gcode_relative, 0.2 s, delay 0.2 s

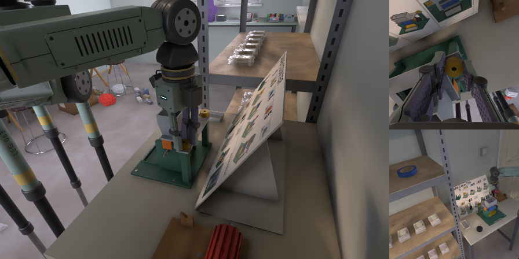R 578 -33 142, -1 0 -100, -40 -92 0, 25. Base. Camera 753 -410 435, -30 78 -54, 94 33 -5

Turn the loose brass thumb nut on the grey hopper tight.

G91 G1 X-0.4 Y-0.5 Z-0.1 A0.0 B0.1 C-25.1 S15.5
